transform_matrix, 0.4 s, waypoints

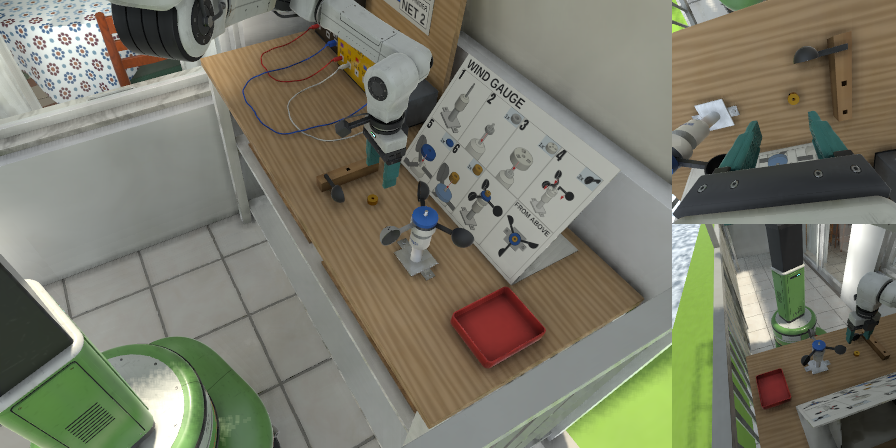R 626 -189 122, 0 0 -100, 40 92 0, 66. Base. Camera 8 -614 842, 47 42 -77, 67 -74 0
matrix: -0.917 0.398 0.002 0.626 0.398 0.917 -0.004 -0.189 -0.004 -0.002 -1.000 0.122; gripper: 0.066
base: 0.000 0.000 0.000

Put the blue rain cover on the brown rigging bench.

matrix: -0.528 0.849 0.000 0.592 0.849 0.528 -0.001 -0.279 -0.001 0.000 -1.000 0.185
base: 0.000 0.000 0.001
